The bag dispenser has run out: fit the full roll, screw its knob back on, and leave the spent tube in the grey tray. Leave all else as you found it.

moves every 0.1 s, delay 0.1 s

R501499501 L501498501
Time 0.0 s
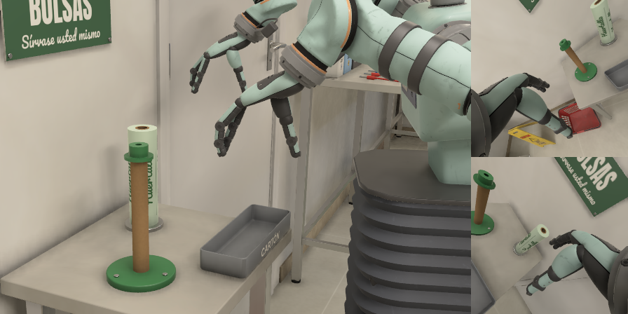C516 R494555554500600500401500511080t513490603i518589604m503590605e531493624 L511557459500600500599500489081t513510603i518411604m503411605e592537418

B499503498
B496512492
B491525484
B487536476
B485546470
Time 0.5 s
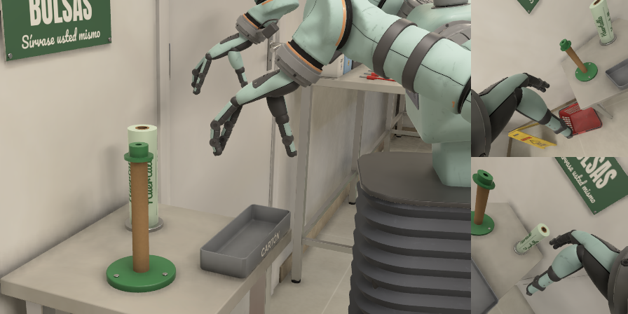C516 R496556551500600499401500515080t513490603i518589604m503590605e537493617 L509557455500600499599500485081t513510603i518411604m503411605e589537409

B483553466
B481558463
B481560461
B481559461
B482555464
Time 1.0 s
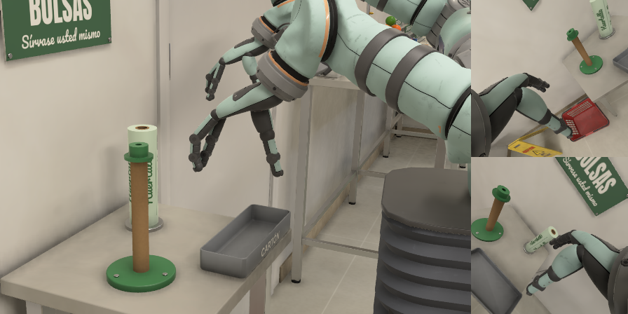C516 R503555533500600500404500529080t513490603i518589604m503590605e552493595 L501557437500600500596500471081t513510603i518411604m503411605e574537381

B484550468
B486542473
B489532479
B493520487
B497508495
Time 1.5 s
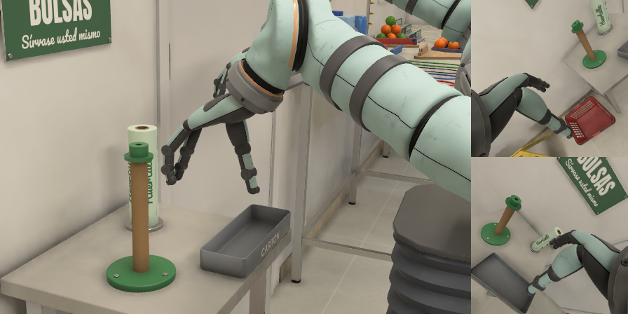C516 R506555521500600500407500537080t513490603i518589604m503590605e561493579 L495558425500600500593500462081t513510603i518411604m503411605e562536364

hold
hold
R502498500
hold
hold
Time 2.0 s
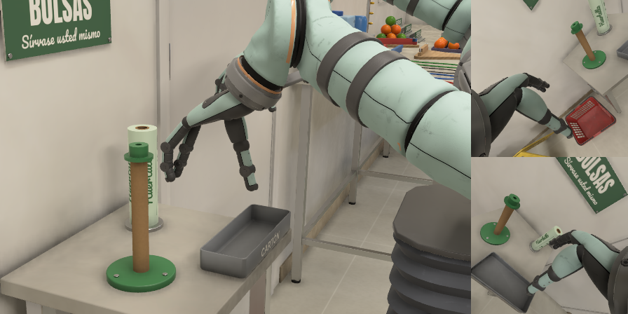C516 R506555522500600500407500538080t513490603i518589604m503590605e561493579 L496557426500600500593500462081t513510603i518411604m503411605e563537364

hold
hold
hold
L498498504500504500500t500495501i500505501m500506500
L493499507500509500500t500489501i500511501m500511500
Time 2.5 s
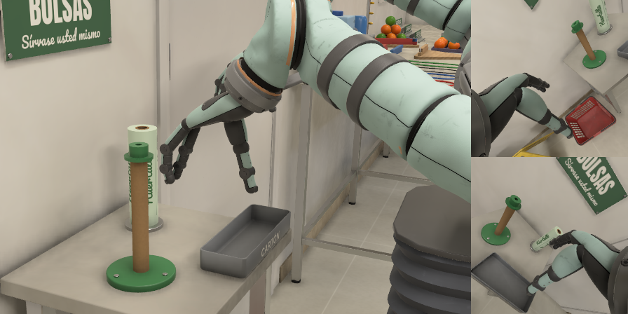C516 R506555522500600500407500538080t513490603i518589604m503590605e561493579 L495557427500600500592500460081t513509604i518413605m503412605e562536364

L489499512500514500500t500489501i500513501m500512500
L486499516500517500500t500488500i500511500m500512500
L485499520500518501500t500489500i500511500m500512500
L485499524500519501500t500496500i500501500m500501500
L486499526500519500500t501483498i500510499m500506499
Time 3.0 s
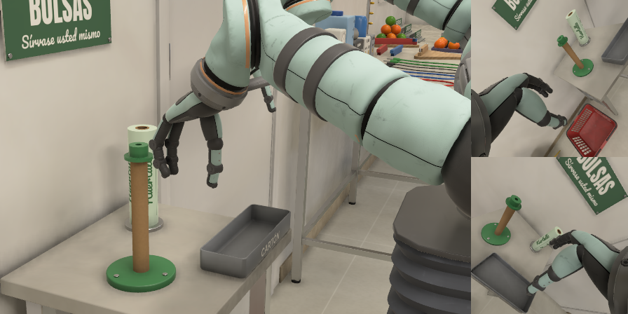C516 R506555522500600500407500538080t513490603i518589604m503590605e561493579 L487558436500600499575499434050t513492605i518430606m504429605e552530368

L486499528501519500500t500497500i500503500m500503500e474478513
L486499529501519501500t500489499i500508499m500507499e472486515
L485499529501518501500t499504500i500498500m500501500e467505517
L485500532501518501500
L486500535500519501500
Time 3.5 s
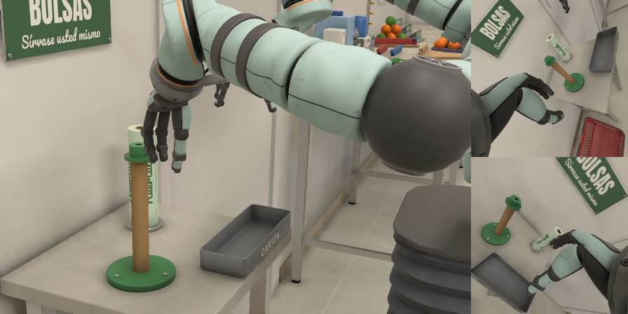C516 R506555522500600500407500538080t513490603i518589604m503590605e561493578 L479559452500600500547500412040t513486604i518434605m504433605e535528377

L486500537500519500500
L487499539500518500500
L487499540500518501500
L487499540501519501500
L487500540501519501500
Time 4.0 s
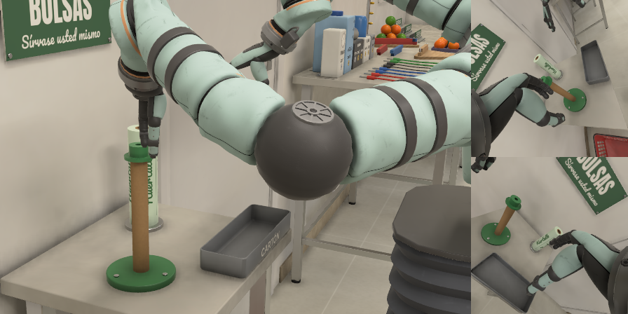C516 R506555522500600500407500538080t513490603i518589604m503590605e561493578 L470560475501600500509500400043t512489604i518432605m504433605e516539398

L486500541500518501500
L486500541500518501500
L487500539500517501500
L490499533500514501500
L493499524500511501500
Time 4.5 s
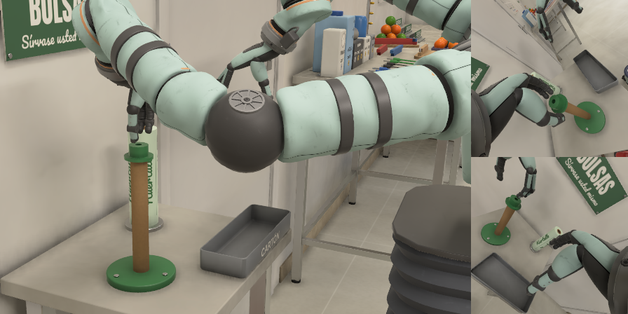C516 R506555522500600500407500538080t513490603i518589604m503590605e561492578 L463561496500600499478499402043t512489604i518432605m504433605e505540424

L497498513501506501500
hold
hold
L501499499
L501500500500501500500t500497500i500503500m500502500
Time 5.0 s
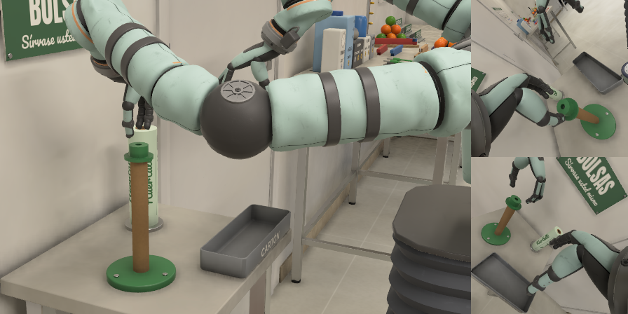C516 R506555522500600500407500537080t513490603i518589604m503590605e561492578 L463561498500600500475500403043t512489604i518432605m504433605e504539429

L502506501500508500500t501496500m500501500
L502512501499515500500t501488499i500508499m500504500
L502514501499518500500t500498500i500502500m500501500
L502512501500519500500t500502500i500499500m500501500
L502509501500519500500
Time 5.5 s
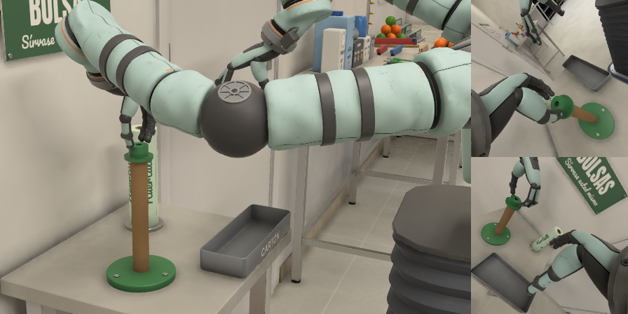C516 R506555522500600500407500538080t513490603i518589604m503590605e561493578 L463567498500600500450500413035t513483604i518437605m504435605e504540436

L502507501500519500500i500500501m500502500
L502504500500519500500t500500501i500501500
L502500500500519501500t500498501i500502500
L502498501500519501500t500495500i500506499m500504500
L502498501499517500500t500495500i500505500
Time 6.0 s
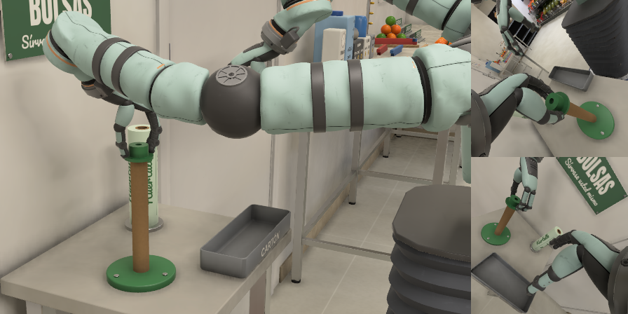C516 R506555522500600500407500538080t513490603i518589604m503590605e561492578 L462570498500600501422500437033t513484605i518439605m504438605e503536448

L502498500499510500500t500495500i500505500m500502500
L502498499499502501500t500499500i500501500m499500500
L503498499500497501500t500490497i500507498m500503499
L503498499500494500500t501480494i500513496m500506498
L502498499500489500500t502474491i500517495m501508497
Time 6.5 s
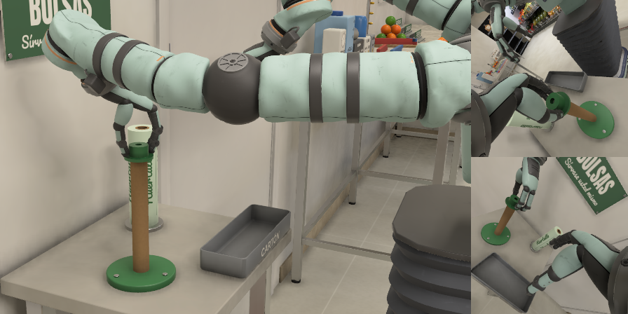C516 R506555522500600500407500537080t513490603i518589604m503590605e561492578 L463569498500600500420500440029t512481604i518439605m503439605e504535450

L502498499500483500500
L503498500500475500500t504476492i499519494m500505499
L502498501500469500500
L502498501500466501500t508477493
L503498500500463501500
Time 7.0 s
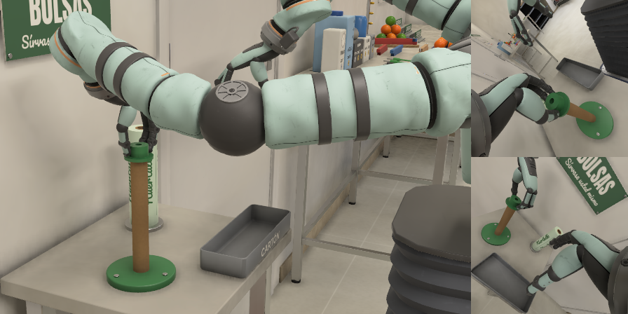C516 R506555522500600500407500537080t513490603i518589604m503590605e561492578 L462570498500600499457499410022t506477603i521440605m503446603e504542433

L502498500501461500500t512477492i496519494
L502498501501461500500
L502498501500462501500t515477492m500503499
L503498502500465501500
L504498503501479500500
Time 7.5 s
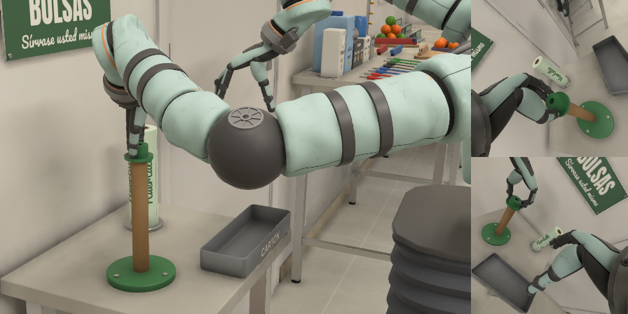C516 R506555522500600500407500537080t513490603i518589604m503590605e561492578 L462570497499600500530500405022t510478604i517439605m503447603e508545418

L504498503501493500500
hold
Lt510477492i500515496
L504498504500498500500
L504499504500490499500
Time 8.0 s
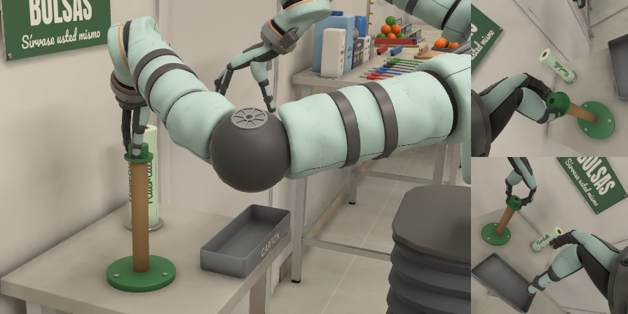C516 R506555522500600500407500537080t513490603i518589604m503590605e561493579 L462569497499600500536501407021t510478604i517443605m503447603e508545416

L504499504499482499500t511478493i500513496m500501500
L504499504499479500500t511479493i500512496
L504499504500479500500m501500500e500501501
L504499504500487500500t511480494i500511497
hold
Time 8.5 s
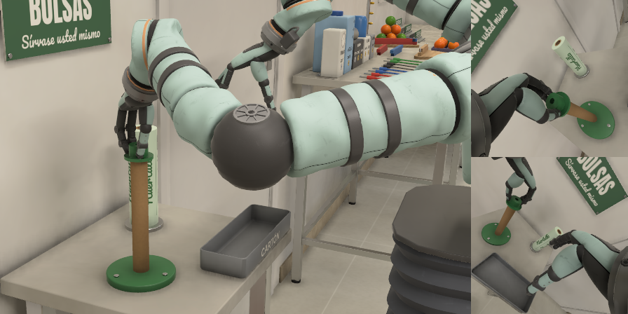C516 R506555522500600500407500537080t513490603i518589604m503590605e561492579 L462569497499600500562500422021t510478604i517443605m504446604e508543415

L503499505m500501500
Lt512480494
R501499501t500502501i500498501m500497500 L503499505500496500500t508484496i500508498
R498502501496499502500t500508501i500492501m500492500 L504499504500477499500t503495499i500503499m500500499
R494506501491497504500t500511501i500489501m500488500 L504499504500457499500t500499500i500501500m501500500
R489510501487496506500t500513500i500488500m500488500 L503499505499447500500i500501500m500501500
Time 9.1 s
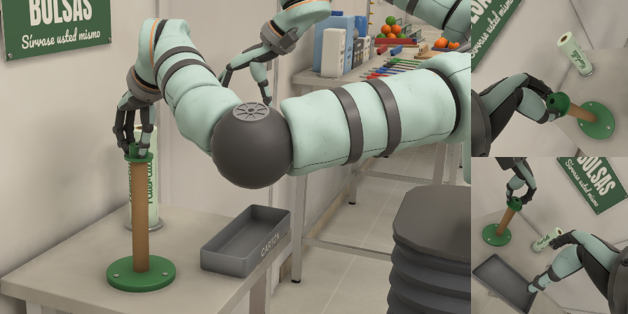C516 R505556521498600496407500536076t513495604i518583606m503584605e561496582 L462569497500600500579500439022t508479604i518442605m504446603e507541417

R485514500485496508500t500511500i500489500m500488500 L503499504499444500500t506497500i500499500m500497501
R483515499483496508500t500502500i500499500m500499500 L502499503500444500500t507491499i500501500m499500501
R483515498482496508500t500507500i500495500m500496500 L501499502499444500500t507487498i500504499m500503500
R484516498482496508500t500504500m500496500 L501499502498445500500t507484496i500508498m500506498
R483516499482496508500t500504500i500496500 L501500503498447500500t504489498i500506499m500504499e497455548
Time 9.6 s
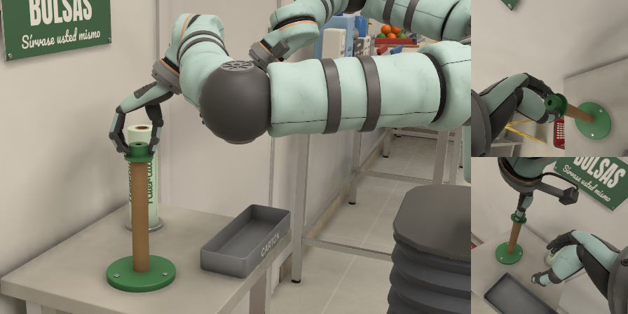C516 R495565519485592464404496529050t513509605i518570606m503571605e562514592 L463569498501600501588499547024t509479604i518442605m503443605e503530436

R483516500482496508500t500503500m500499500 L501500503498459500500t501497500i500502500m500501500e503444543
R483516500482496508500t500509499i500495499m500497499 L501499502499473500500t499502500i500499500m500499500e508447536
R483516499482496507500t500502500i500498500m500499500 L500499500500487501500t500503500i500499500e507467522
R483516498482497506500t500498500i500501500 L500499500500502501500t500504500i499498500m500499500
R484516498481497506500 L500499500499524499500t501505500m500498500
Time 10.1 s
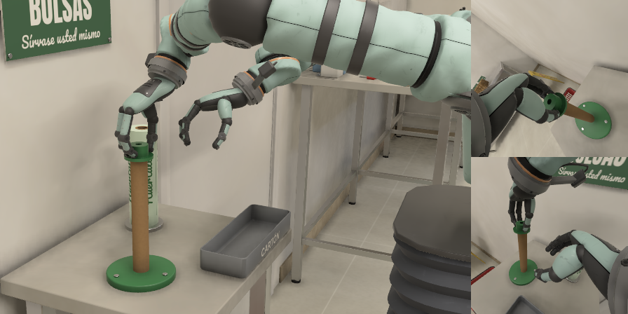C516 R486573518478575438403492524041t513514604i518567605m504568605e565537597 L463569498499600500561500579027t507479604i518439605m503440605e505508449

R485516498481497506500 L500499499499544499500t500505500i500496500m500497500
R485516499481498505500 L500499499500553500500
R485516499481498504500 L501499499500555500500t500502500i500496500m501497500
R486516500481498503500 L501499499500555500500i500501500
R487516500481498501500 L500498499500555500500m501498501
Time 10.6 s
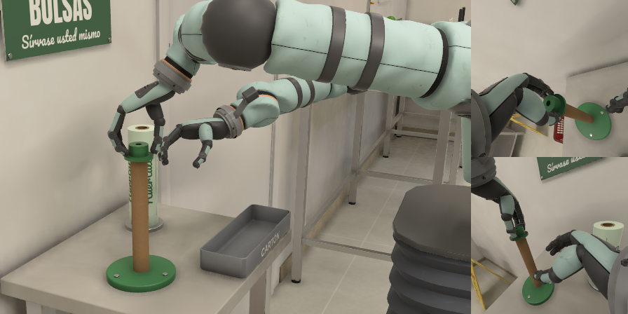C516 R476583517476544413403491522045t513511604i518569605m504569605e568556593 L463570498500600500600500497036t507485604i517435605m503437604e505517425

R487515500481499500500 L500498499499555500500
R487514501481499500500 L500499499499555500500i500501500m500499501
R488514501481499501500 L500499499500555500500t502501500m500501500
R488513499481499501500 L500497499501555500500t503500500
R490511490485499500500 L500498499501554500500t503500500
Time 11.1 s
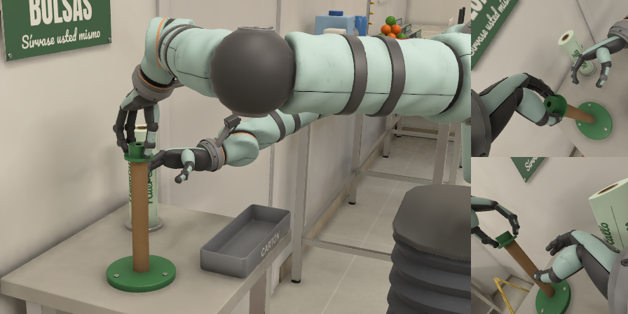C516 R469590517478514403402498522045t513511604i518569605m504569605e562560582 L463570498500600499557499418036t508485604i517437605m504436605e508525413

R491507479489499500500 L500498499500555500500t503500500
R492503472494500501500 L501498500500555500500
R495500469 L502498500500554500500
R497498471500500500500 L502498500500554500500
R498497475t500503500i500497500m500497500 L502498501500552500500t501498500i500502500m500503500e492500566
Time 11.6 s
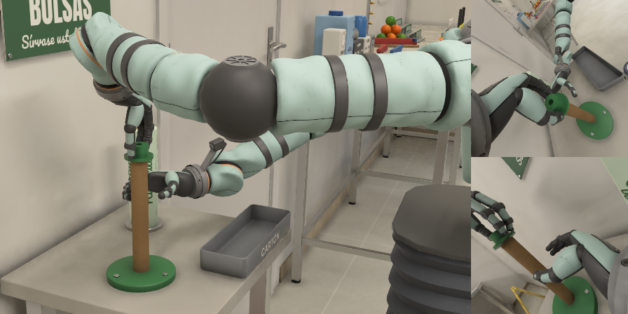C516 R464593504480500402402500520045t513511604i518569605m503569605e557564563 L463569497500600500460500408036t512485604i517437605m504436605e503532431

R500497485t500505500i500495500m500495500 L502498501499542500500t501496500i500504500m500501500e498500562
Rt500505500i500495500m500495500 L503499500498528501500t501496500i500504500m500499500
Rt500504500i500495500m500495500 L503499500498513501500t500496500i500504500
R502498501t500504500i500495500m500495500 L502498499498498501500t500499500i500501500m500501500
Rt500504500i500495500m500495500 L502499499499475500500t500494499i500503499m500504499
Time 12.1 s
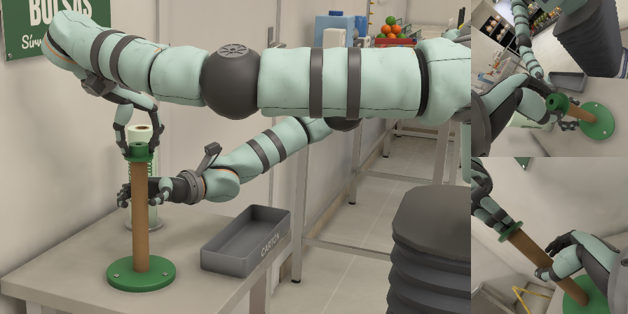C516 R463593499480500402402500520034t513516604i518562605m504562605e556564560 L463569498500600500418500442031t513482604i517441605m504437605e503532447

Rt500504500i500495500m500495500 L502499500500455500500t501493499i500504499
Rt500504500i500495500m500495500 L502499500500447501500t502491498i500505499m500504499
R503498500t500499500i500495500m500495500 L502498500500445501500t503490498i500505499
Ri500495500m500495500 L502498501500445500500t504489498i500506499m500503500
Rt500504499i500498499m500499499 L502499502501446500500t504488498i500508499
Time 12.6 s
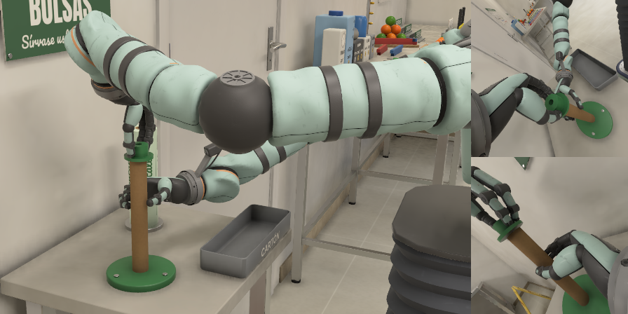C516 R462593499480500402402500520025t513517605i518555606m504555606e556564559 L463569497500600498490498400027t511481604i518442605m504442604e506536419

Rt500512498i500497499m500499499 L503499503501446501500t504487498m500502500
Rt501517497i500494498m500498499 L503499503501445501500
Rt501515497i500492498m500496499 L502499503501445500500t506486497i499508498
Rt501514496i499490497m500494498 L502499504500446500500
L501499504500446501500
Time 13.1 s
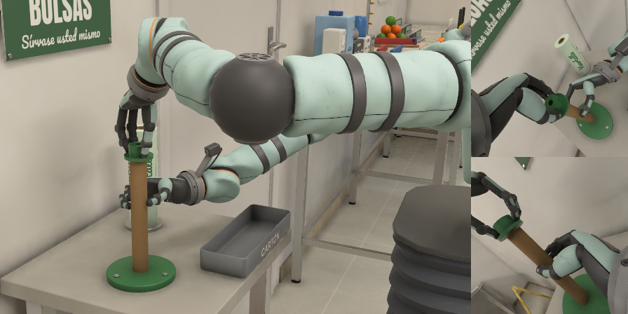C516 R463593499480500402402500520022t513521604i518555605m504556606e557564559 L463569497501600499580499440026t510481604i518443605m504443605e507527415

L500499503500445501500t506485497i500509498m500504499
Rt501514497 L500499502500445501500
L500499502499445501500
L500499502499445501500e496476551
L500499502499447501500t504489498i499506499m500503499
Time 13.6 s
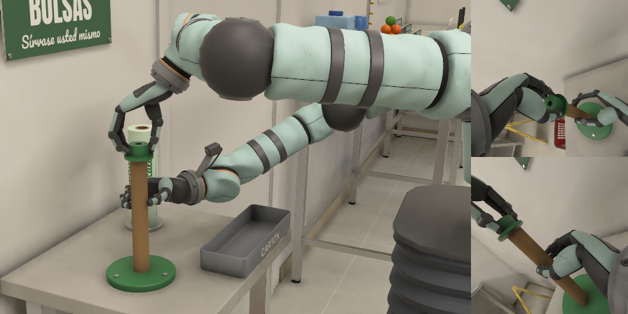C516 R463593499480500402402500520022t513521605i517555605m503555605e556564559 L463569498501600500593499537024t512480604i518444605m503443605e503518437

L500499502499458501500t501497500i500502500m500501500
L501499502499472501500t500501500i500499500m500500499e505483531
L501499501500487501500t500502500m500500499e504485519
L501499501500502501500t500503500i500498500m500499500
L502499501500524500500t500503500i500497500m500499500
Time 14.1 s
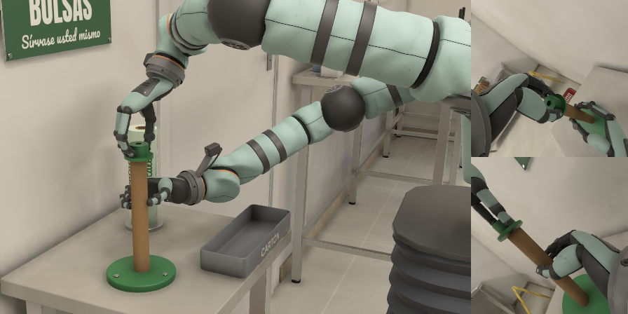C516 R463593499480500402402500520022t513520605i517555605m503555605e556564560 L462569498500600500563501578028t512481604i518442605m503440605e505509449

L502499501500544499500t500504500i500496500m500498500
L502499500500553500500m500498500
L501499500501554500500
L501498501501554500500
L502498500500555500500m501498500
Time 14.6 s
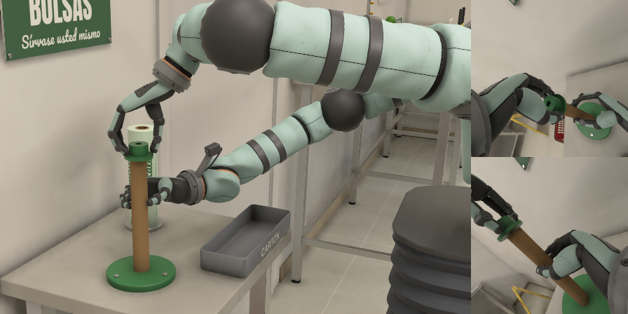C516 R463593499480500402402500520022t513520605i517555605m503555605e556564560 L463569498501600500600499507034t512485604i518438605m503438605e504518425

L502499500500555500500
L502499500501555500500i500501500
L501498500501555500500
L500498499501554500500m500500501
L500498499501554500500i500499500
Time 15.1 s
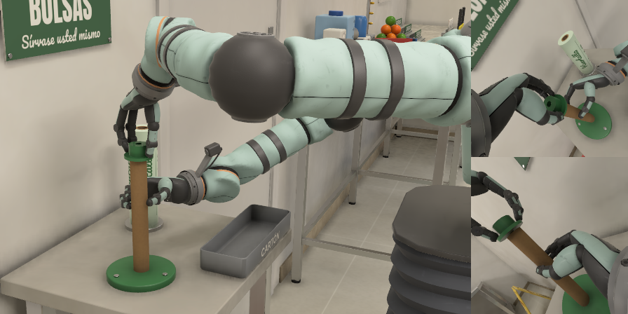C516 R463593499480500402402500520022t513520605i517555605m503555605e556564560 L463569498500600498557498418035t512485604i518439605m504437605e507527413

L501498500501554500500
L501499500501554500500t501499500
L502499500500555500500i500499500
L502498501500555500500
L501497501500552500500t500497500i500502500m499503500
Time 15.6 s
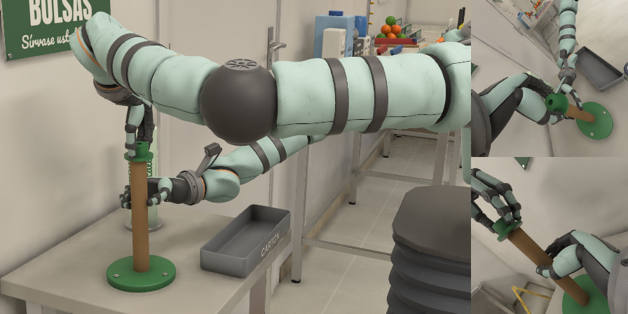C516 R463593499480500402402500520022t513520605i517554605m503555605e556564560 L463569497500600500460500409035t512485604i518437605m504437605e503533431

L501498500499541501500t500495500i500504500m500505500e498498560
L502498500499528501500t500495500i500504500m500505500
L503499500498515501500t500495500i500504500m500504500
Rt500515496i500492498 L503499500498505501500t500496499i500502499m500501499
Lt500491498i499505499m500501499
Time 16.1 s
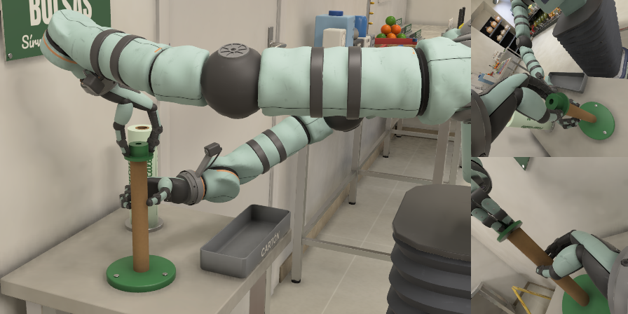C516 R463593499480500402402500520022t513520605i517554605m503555605e557564559 L463569498500600500417500444027t513482605i518441605m504443605e503531449

Lt501486496i499507498m500502498
Lm500502499
Lt501486497i500508498m500503499
L503499500500487500500t501487497
L503499501500465500500
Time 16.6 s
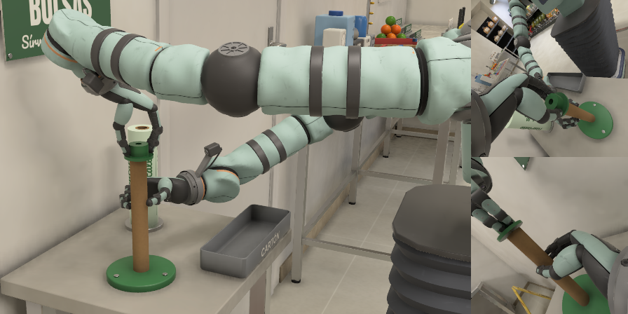C516 R463593499480500402402500520022t513520605i518555605m503555605e557564559 L463569497500600499421499438025t512480604i518442605m504443604e503532446

L503499501500450500500m500503500
L503498500501445500500
L502498501501444501500
L502499502501444501500
L502499503501445500500
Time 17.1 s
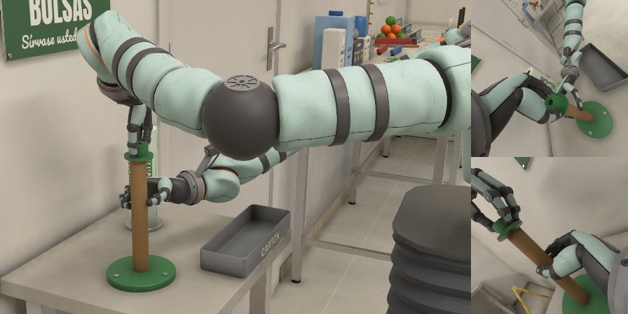C516 R463593499480500402402500520022t513520605i518555605m503555605e557564559 L463569497500600499520499402025t511480604i518442604m503443605e506536417

L502499503501445500500
L502499503501445500500
L502499503501445500500t505486497i499506499
L502499503500444501500
L501499503500444501500
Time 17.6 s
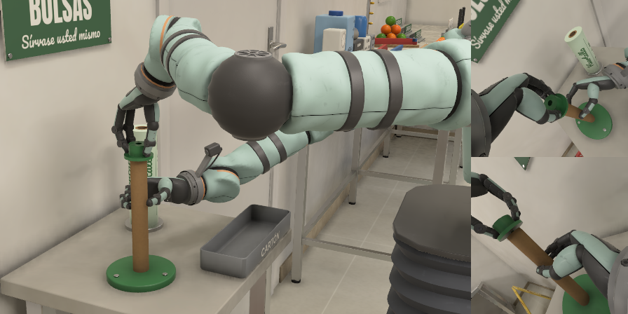C516 R463593499480500402402500520022t513520605i518555605m503555605e557564559 L463569498501600499594499467025t511480604i518443605m503443605e506528417

L501499503500444501500
L501499503500445501500
L500499503499445500500
L500499502499444500500
L501499502499452501500t502494499i500503499m500502499
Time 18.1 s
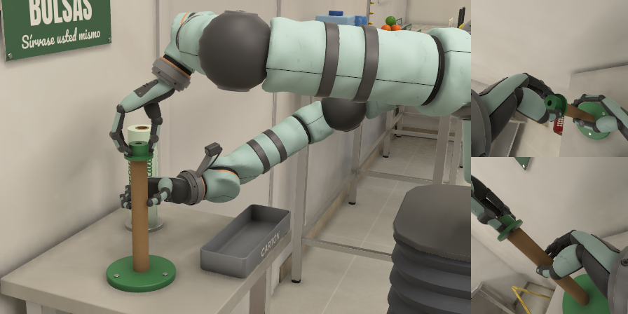C516 R463593499480500402402500520022t513520605i518555605m503555605e556564559 L463569498501600500582499557024t511479604i518442605m503442605e503518440

L501499503499467501500t499500500i500501500m500501500e505476537
L501499502500482501500t500502500i500499500m500499500e506475526
L501498501500494500500t500503500i500499500
L502498501500513500500t500503500i500498500m500499500
L502499501500536500500t500503500i500498500m500498500
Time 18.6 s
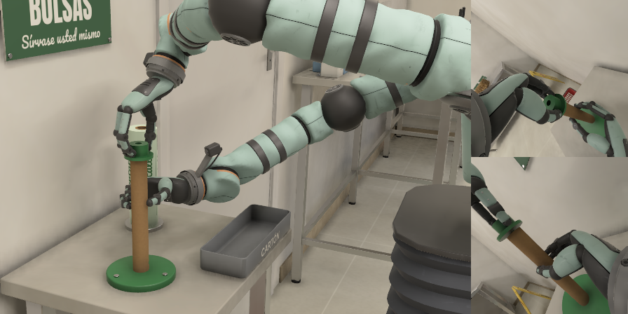C516 R463593499480500402402500520022t513520605i518555605m503555605e556564559 L463569498500600500567500574029t511481604i518440605m503439605e505509448

L502499500500549500500t500503500i500498500
L502498500500553500500
L502498500500555500500i499500500m501499500
L502498500500555500500
L501498499500554500500t501500500i500500501m500499500
